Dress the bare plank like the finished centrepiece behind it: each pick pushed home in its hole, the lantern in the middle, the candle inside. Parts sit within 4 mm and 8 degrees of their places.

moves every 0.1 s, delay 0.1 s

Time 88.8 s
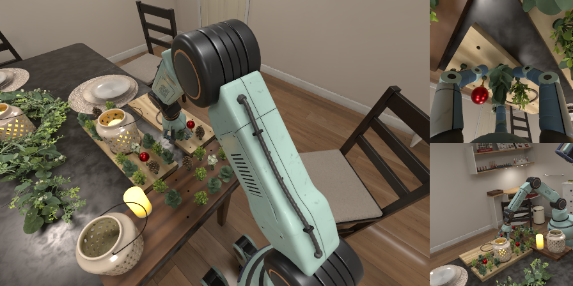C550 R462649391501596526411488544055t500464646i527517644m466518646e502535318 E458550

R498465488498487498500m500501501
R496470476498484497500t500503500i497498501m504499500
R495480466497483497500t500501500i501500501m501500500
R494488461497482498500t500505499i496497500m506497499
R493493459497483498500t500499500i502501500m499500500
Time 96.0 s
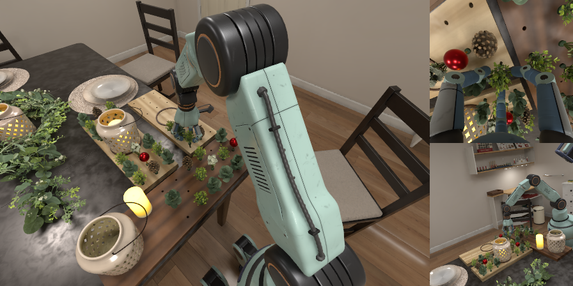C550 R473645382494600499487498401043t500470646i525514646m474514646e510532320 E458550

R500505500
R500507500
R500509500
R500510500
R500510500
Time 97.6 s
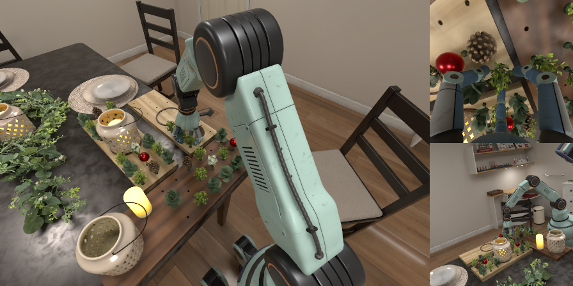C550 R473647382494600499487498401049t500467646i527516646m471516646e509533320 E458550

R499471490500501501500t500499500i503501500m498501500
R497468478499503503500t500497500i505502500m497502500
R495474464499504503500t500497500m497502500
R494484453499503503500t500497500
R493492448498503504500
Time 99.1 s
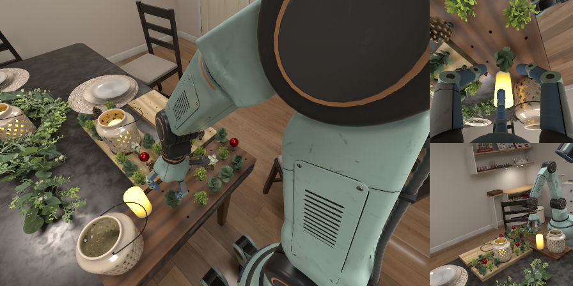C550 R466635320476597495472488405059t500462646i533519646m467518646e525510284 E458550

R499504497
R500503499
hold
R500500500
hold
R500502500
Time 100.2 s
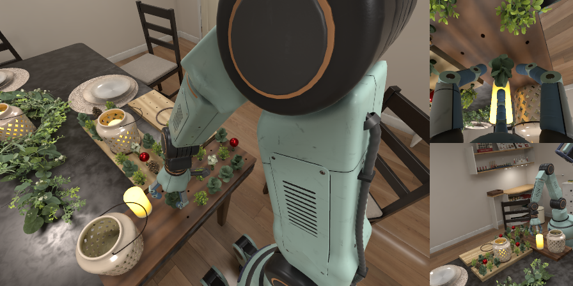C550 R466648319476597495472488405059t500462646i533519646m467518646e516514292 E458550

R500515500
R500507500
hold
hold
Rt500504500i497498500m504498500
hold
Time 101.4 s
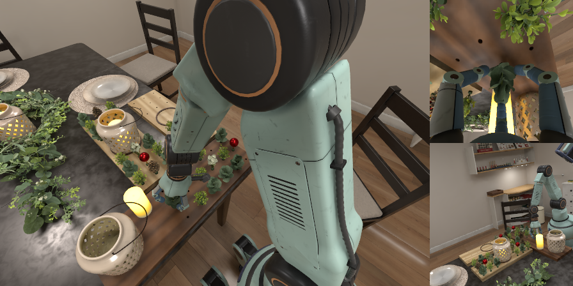C550 R466652320476597495471488405051t500467647i529517646m471517647e514516294 E458550

Rt500514496i483490494m517490493
R500498500
R500496500
R500494499
R500491499
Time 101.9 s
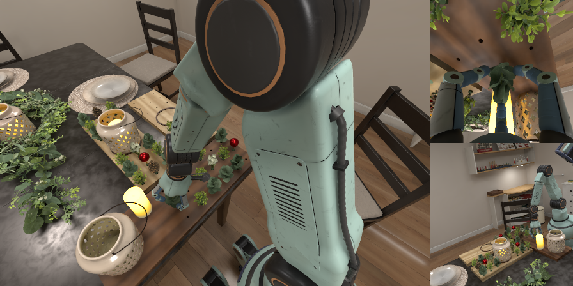C550 R466651320476597495471488405047t500468646i528516646m473515646e515515293 E458550

R500488500
R500484501
R500477502500502501500
R500470505500504500500
R501464516500504500500
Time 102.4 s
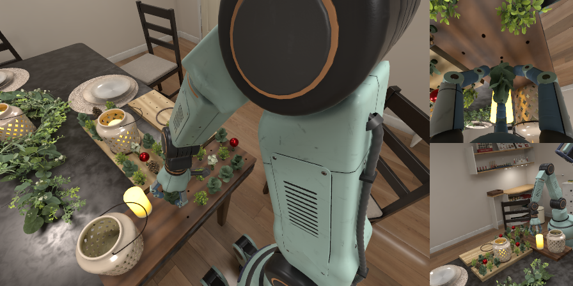C550 R466641320475597496470488405047t500468646i528516646m473516646e522511286 E458550

R502463529500504500500
R503470540500504500500
R503480547500504500500
R503489551500503500500
R504494553500504500500
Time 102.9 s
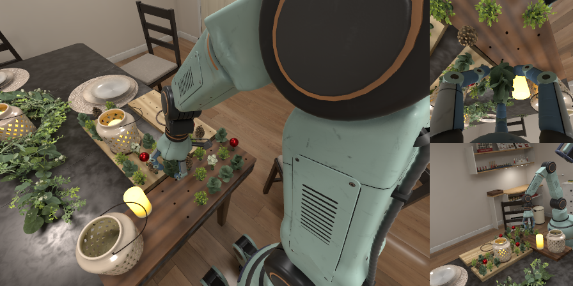C550 R467626339475597497463488408047t500468646i528516646m473516646e523512289 E458550

R504498553500504500500
R504500553500504500500
R504500553501504500500
R504500553501504500500
R504501553501504500500
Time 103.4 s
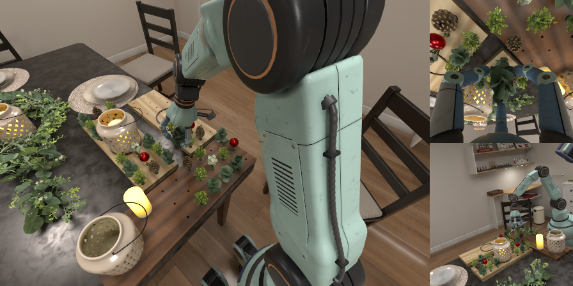C550 R469625368475597498457487411047t500468646i528516646m473516646e518520305 E458550

R504501554501504500500
R503501552501504500500
R503501552501504500500
R504503553501504500500
R504506552501504500500i485491494m515492495
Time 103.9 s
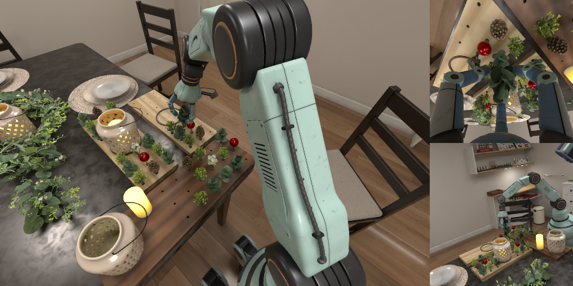C550 R470625398475597500450487414047t500468646i528516646m473516646e515534324 E458550

R504512552501504500500
R503518548501504500500
R503523538501505500500
R501525525501504500500
R500523515501504500500
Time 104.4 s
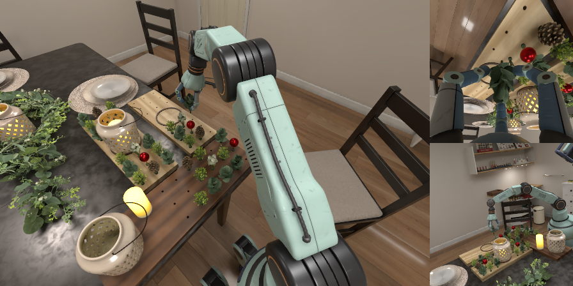C550 R472634422475597502444488418047t500468646i528516646m473516646e514555341 E458550

R500518507501504501500
R500511502
R501506500
R500503500
hold
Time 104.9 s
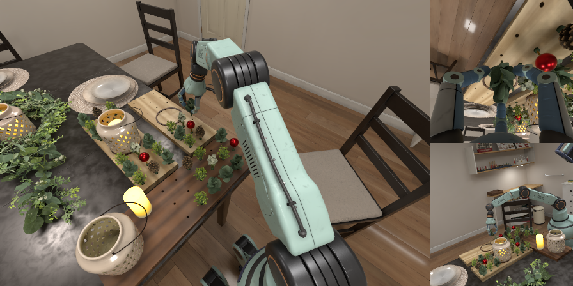C550 R472641425475597504441488420047t500468646i528516646m473516646e514558343 E458550

hold
hold
R500506499501500498500
R499512499502500497500
R498511500
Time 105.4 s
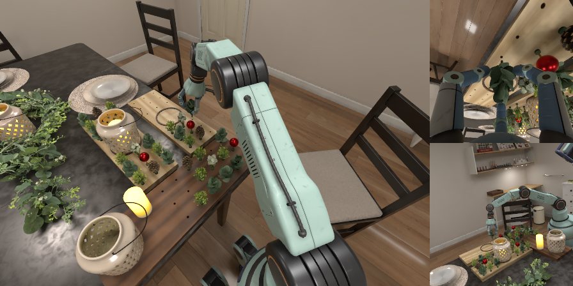C550 R472644425477597505440490420047t500468646i528516646m473516646e513558343 E458550

R499508500500500499500
R500506500
R499505500
R499504500
R500504500
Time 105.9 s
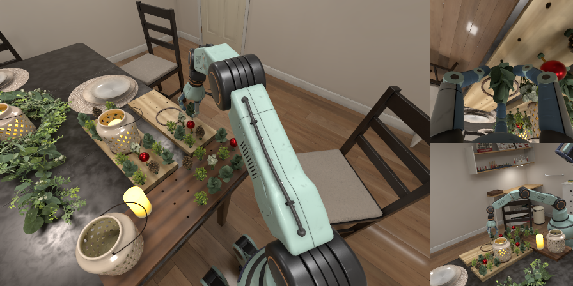C550 R471647425478597505440491420047t500468646i528516646m473516646e512560343 E458550

R500506500
R500509500
R500510500
R500510500
R500508500
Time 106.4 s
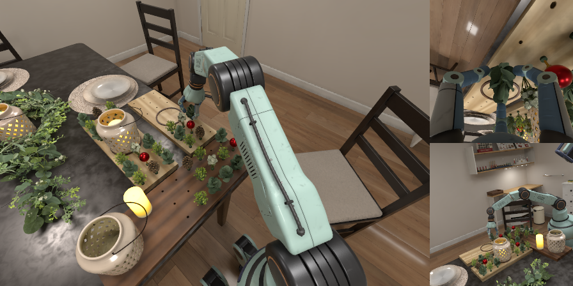C550 R472651425478597505440491420047t500468646i528516646m473516646e512561344 E458550

R500506500
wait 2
R500502500t500506498i493495498m508496498
R500500499t500499500i500500501m501500500
Rt500498500i502501500m498501500
Rt500496500i503502500m497502500
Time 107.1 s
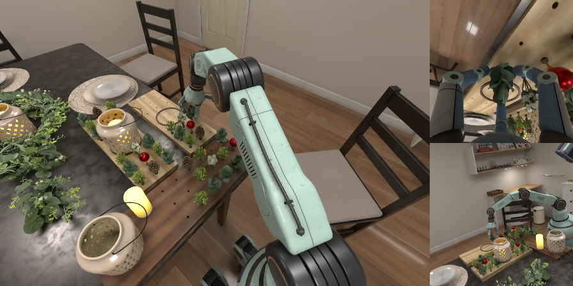C550 R472651425478597505440491420050t500467646i528516646m472516646e512561344 E458550

hold
hold
Rm499501500
R500499501i501501500m499501500
R500497501t500499500
R500494500i501501500
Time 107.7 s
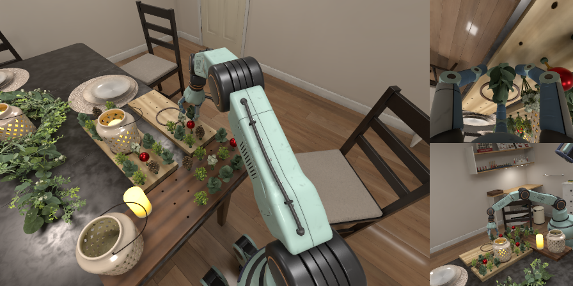C550 R472651425478597505440491420056t500464646i531518646m469518646e512561344 E458550

R500486500
R501477498
R501468492500496499500
R502463484501493498500
R504469470501492498500t500504499i495497499m505497499
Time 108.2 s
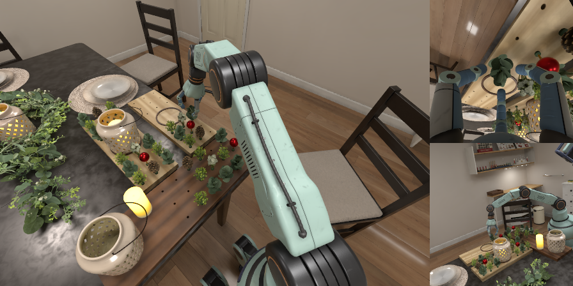C550 R472639423479598505443492418058t500463646i532519646m468518646e513552339 E458550

R506478457500492498500t500500501i501500500m500500501
R508487450500491498500t500505499i494496499m506496499
R508493448500491498500t500499501i502501501m498501501
R508497448499492498500
R507499449499492498500
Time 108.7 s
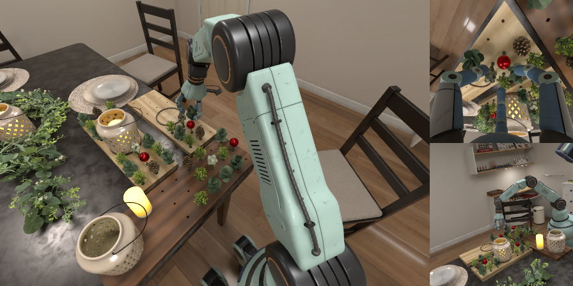C550 R476631398481598504456495410052t500465646i529517646m471516646e516530321 E458550

R507500448500491498500
R508500448500491498500
R508501448499491497500
R508501449499492497500
R507501448499492498500
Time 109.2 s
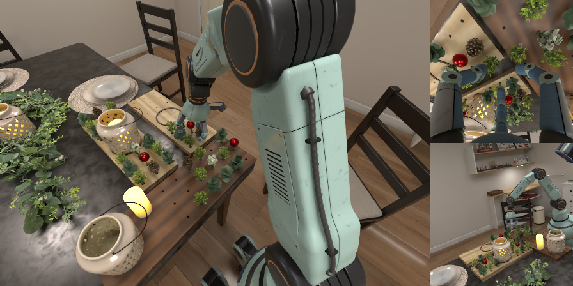C550 R481631370485599502471497404056t500464647i531518647m469518647e520518302 E458550

R507500448499492498500
R508501449499492497500
R508501450499491497500
R507502449499491498500
R507504450499492498500
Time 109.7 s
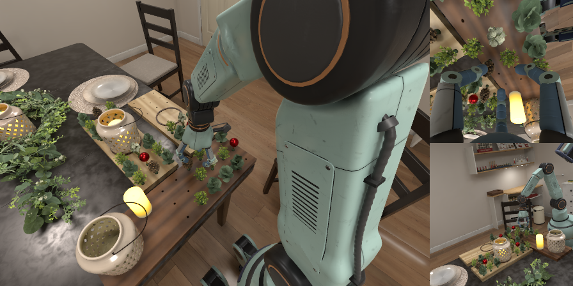C550 R486632341489599500487498401056t500464647i531518647m469518647e527510285 E458550

R507505456499492498500
R506506464499492498500
R503507475499492498500
R502508484498492498500
R501507491499495498500
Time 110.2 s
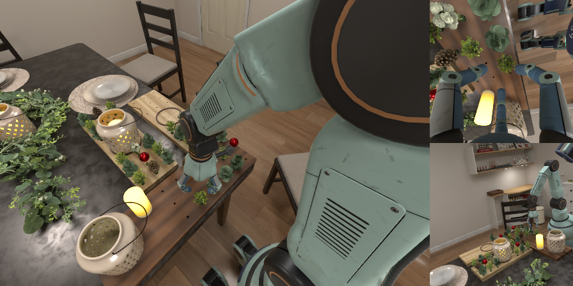C550 R489635321493600498502498400056t500464647i531518647m469518647e531508278 E458550

R500505496
R500502499
hold
hold
hold
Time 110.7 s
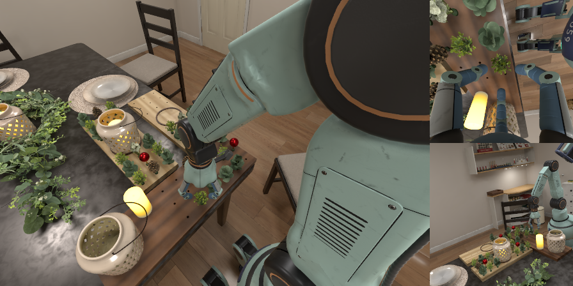C550 R490637320494600497504497400056t500464647i531518647m469518647e530508279 E458550

R499511501
R498522501
R498527501
R499525500
R500520499
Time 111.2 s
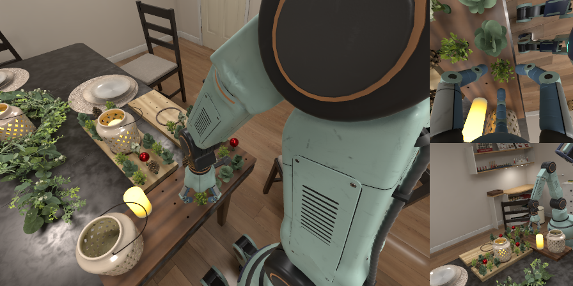C550 R489647320495600497504497400056t500464647i531518647m469518647e523511287 E458550

R501513500
R501506500
R500502500
hold
Rt500506500i496497500m505497500
hold
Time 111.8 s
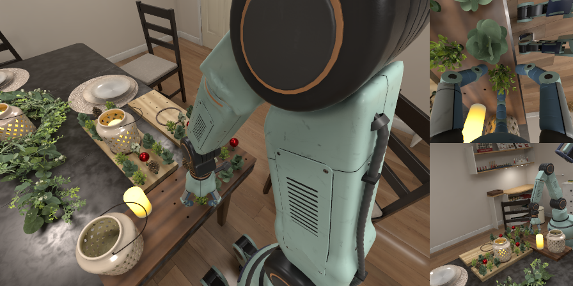C550 R489651320494600497504497400056t500464647i531518647m469518647e521513290 E458550

Rt500506500i496497500m505497500
Rt500501500i496498500m505497500
Rt500502499i498499500m503499499
R500500500t500507498i492496498m509495497
Rt500513496i486493495m514492494
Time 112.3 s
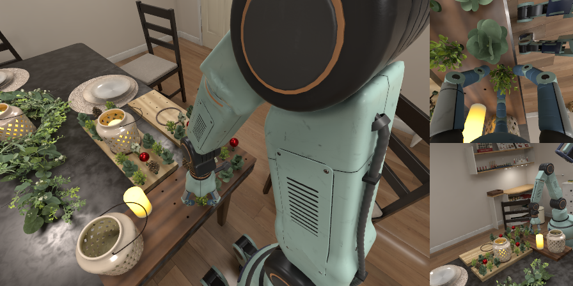C550 R489651320494600497504497400047t500468647i528516647m473516647e521513290 E458550

Rt500515494i482490492m518490492
Rt500514495
R500498500
R500496500
R500493500
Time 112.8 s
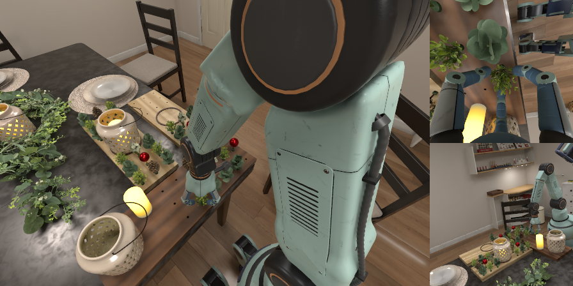C550 R489650320494600497504497400044t500471646i527515646m474515647e521512289 E458550

R500491500
R500488500
R500484500
R500477502499503500500
R500470505499505500500
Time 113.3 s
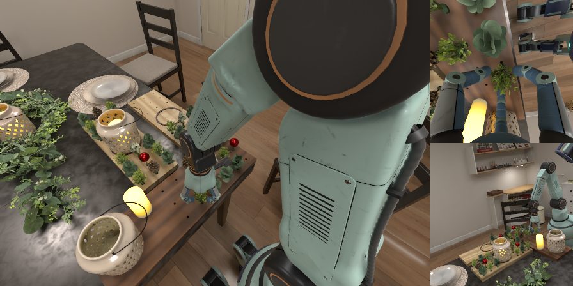C550 R489643320494600497504497400044t500471646i527515646m474515646e527510283 E458550

R499464517500506500500
R498462529500507500500
R498468541500507500500
R498477549500506500500
R497487553500506499500
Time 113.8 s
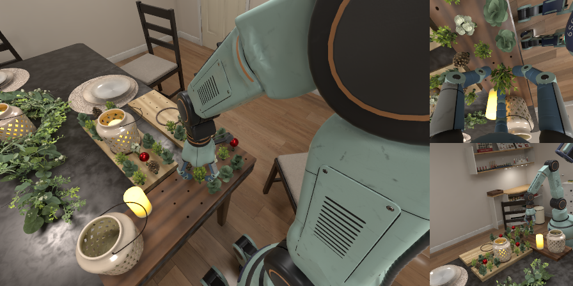C550 R488625335493600497492497400044t500471646i526515646m474514646e529509281 E458550

R497492555500506499500
R497496555501506500500
R498498556501506500500
R498499556501506500500
R497499555501506500500
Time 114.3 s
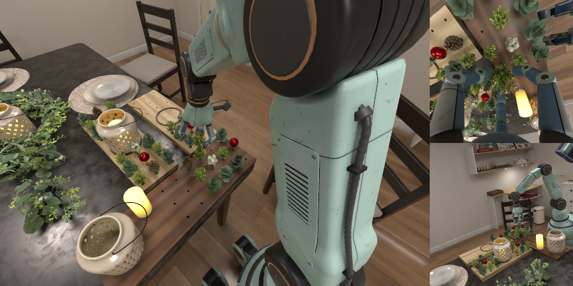C550 R486621365494600497480496402044t500471646i526515646m474514646e521516300 E458550

R497499555501507500500
R497499555501507500500
R497502555501506500500
R497507554501506500500
R498516551501507500500
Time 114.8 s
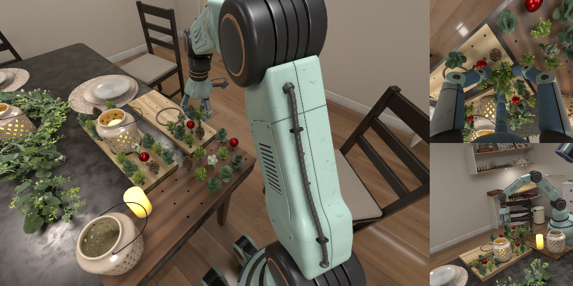C550 R484621395494600498469496405044t500471646i526515646m474514646e516531322 E458550

R498523547501506500500
R498529536501506501500
R498530522501506501500i484490493m518492493
R499525510501506500500
R499519504501506500500
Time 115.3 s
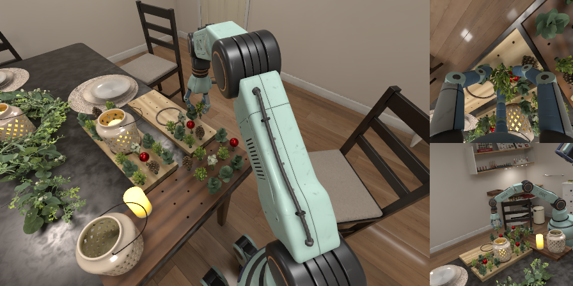C550 R483635414493600499458496409044t500471646i527515646m474515646e514548337 E458550

R499512501
R500507500
hold
R500500500
hold
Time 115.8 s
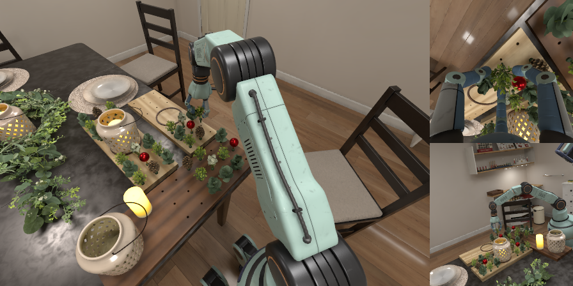C550 R483639415493600500454497411044t500471646i527515646m474515646e514549337 E458550

hold
R500507501501500499500
R500513501502500499500
R499513501
R500508501
R500505500
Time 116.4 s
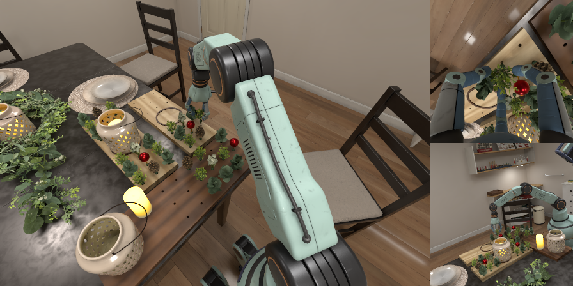C550 R483644415494600501454498411044t500471646i527515646m474515646e513550338 E458550

R500505500
R500505500
R500505500
hold
hold
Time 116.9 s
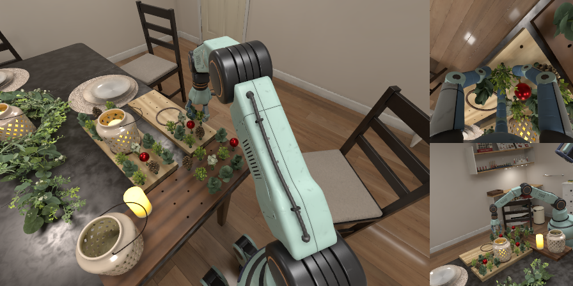C550 R483646415494600501454498411044t500471646i527515646m475515646e513551339 E458550

hold
R500504500
R500508500
R500510500
R500510500
R500508500
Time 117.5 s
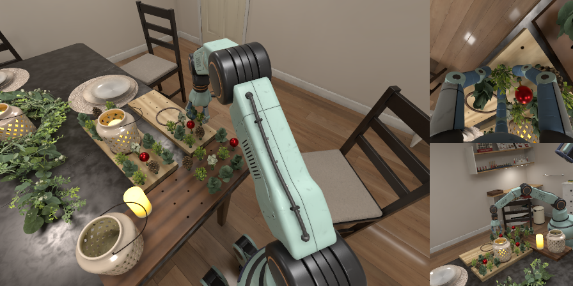C550 R483649415494600502454499411044t500471646i527515646m475515646e512552339 E458550

R500506500
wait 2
R500503500t500506498i491495497m509496497
R500500500t500499500i499500500m501500500
R500498500t500498500i502501500m498501500
R500495500t500496500i503502500m497502500
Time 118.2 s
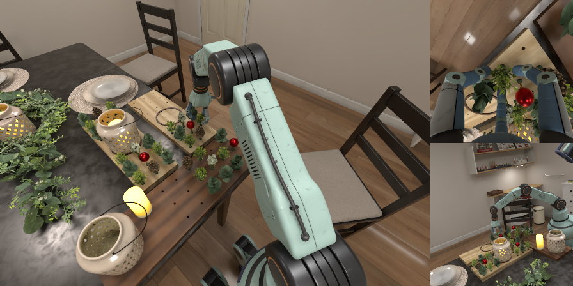C550 R483650415494600501454498411046t500470646i528515646m474515647e512552339 E458550

R500486500
R500476499m497501500
R499465497500501499500m498501500
R497458492500502499500t500494500i504503500m494503500
R492456481500503500500t500482500i515509500m485509500
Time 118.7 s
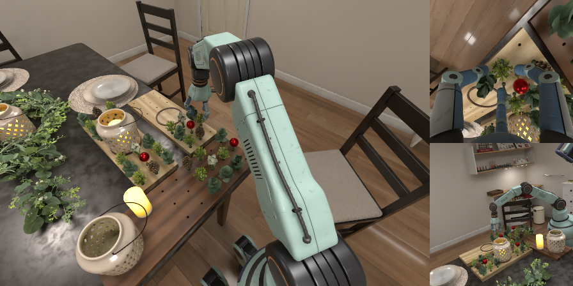C550 R482637414495600502453499412053t500466646i530517646m470517647e513546335 E458550

R488459470500503500500t500472500i524514500m476514500
R484468460499502499500i520512500
R481476454499502499500
R480484451499502499500
R480489449499502499500i502501500
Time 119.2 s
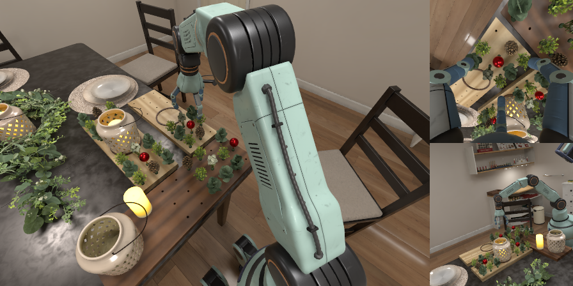C550 R475619394495600502449499414108t500438646i553531646m447531647e513528317 E458550

R480492449499503500500
R480494449499503500500
R479494448499502499500
R479494448499502499500
R480494448499502500500
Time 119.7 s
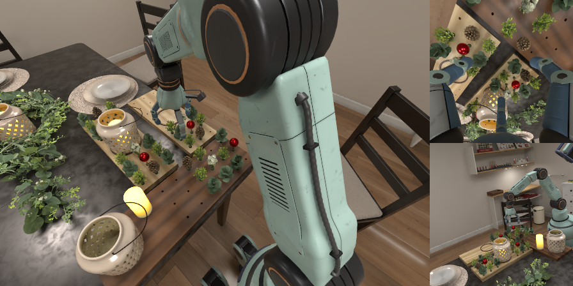C550 R464616366497600502445500417110t500437646i555531647m446531647e514518299 E458550

R480494450499502500500
R480494449499502499500
R480494449499502499500
R479494449499502500500
R479494449499503500500
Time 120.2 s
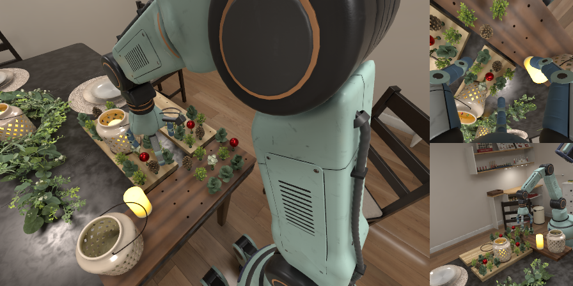C550 R454612337498600502441500419110t500437646i555531647m446531647e518513288 E458550

R480494449
R479495448499502500500
R479494449499503500500
R479495449
R479496450499502500500
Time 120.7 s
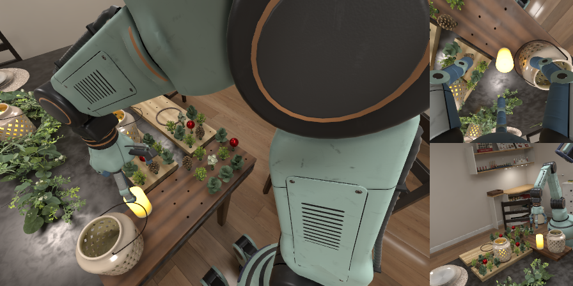C550 R443609309498600502437500422110t500437646i555531647m446531647e519511282 E458550

R479497450499502500500
R482500456499502500500
R485502464499503500500
R489505475499503499500
R493506483499502499500
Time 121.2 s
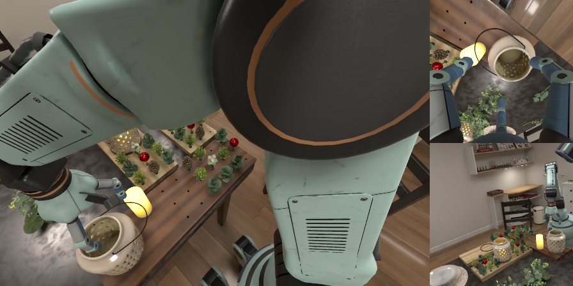C550 R434609285499600501434501425110t500437646i555531647m446531647e513512279 E458550

R497505491
R499504497
R500503500
hold
hold
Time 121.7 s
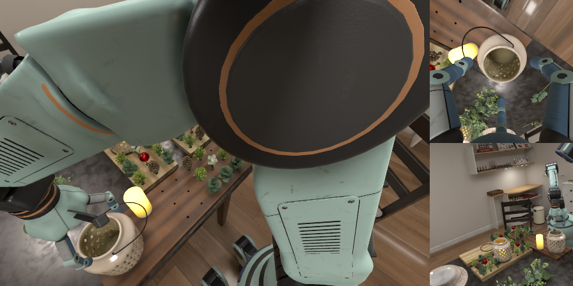C550 R433611282500600501433501426110t500437646i555531647m446531647e512513279 E458550

hold
R499507500
R499513499
R499516499500499500500
R500516499
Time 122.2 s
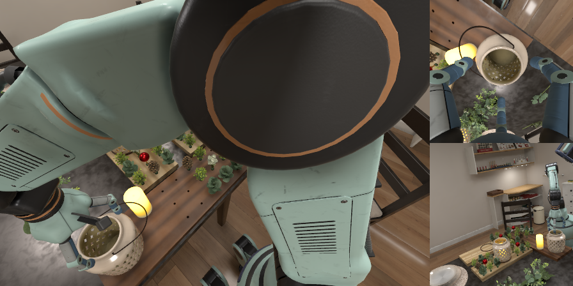C550 R433616282500600501433500425110t500437646i555531647m446531647e510514279 E458550

R500520500
R500522500
R500518500
R500511500
R500505500
